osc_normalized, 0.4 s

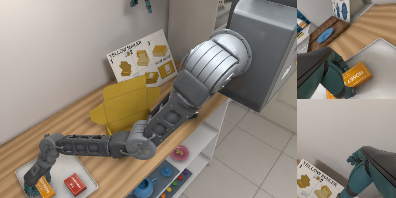R 624 -93 1345, 0 0 -100, 100 0 0, 96, tips 15 -12 123, 21 106 124, 4 106 125, -13 107 122. L 467 662 884, 0 -1 -100, -11 -99 0, 40, tips 16 -16 125, 21 -71 126, 4 -71 126, -13 -70 122. Base. Camera -186 700 1794, 51 -53 -68, -72 -69 -1

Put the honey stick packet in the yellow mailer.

[0.000, 0.000, 0.000, 0.000, 0.000, 0.000, -1.00, 0.000, 0.000, 0.000, 0.000, 0.000, 0.000, 0.000, 0.000, 0.000, 0.000, 0.000, 0.000, -0.005, -0.016, 0.359, 0.002, -0.001, -0.015, 0.46, 0.000, 0.000, 0.000, 0.000, 0.000, 0.000, 0.000, 0.000, 0.000, 0.000, 0.000, 0.000, 0.000, 0.000, 0.000]
